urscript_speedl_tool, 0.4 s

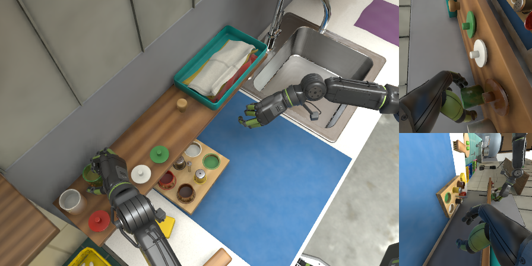R 162 862 542, -61 66 44, -58 0 -81, 43, tips 15 18 125, 24 75 125, 6 76 125, -10 40 66, -21 39 60. L -267 746 286, -82 56 14, -13 6 -99, 65, tips 15 -7 125, 24 -87 126, 6 -86 125, -10 -40 66, -22 -40 59. Base. Camera 1038, 0 88 48, 100 0 0

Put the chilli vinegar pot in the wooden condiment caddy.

speedl(in_tool([0.000, 0.000, 0.000, 0.00, 0.00, 0.00]), a=5) # right
rq_move(141) # right
set_thumb([0.000, 0.000, 0.000]) # right
set_index([0.000, 0.000, 0.000]) # right
set_middle([0.000, 0.000, 0.000]) # right
set_ring([0.000, 0.000, 0.000]) # right
set_little([0.000, 0.000, 0.000]) # right
speedl(in_tool([0.000, 0.000, 0.000, 0.00, 0.00, 0.00]), a=5) # left
rq_move(111) # left
set_thumb([0.000, -0.013, 0.000]) # left
set_index([0.001, 0.010, 0.000]) # left
set_middle([0.000, 0.010, 0.000]) # left
set_ring([0.000, 0.000, -0.002]) # left
set_little([0.000, 0.000, 0.000]) # left
set_base([0.000, 0.000, 0.000])
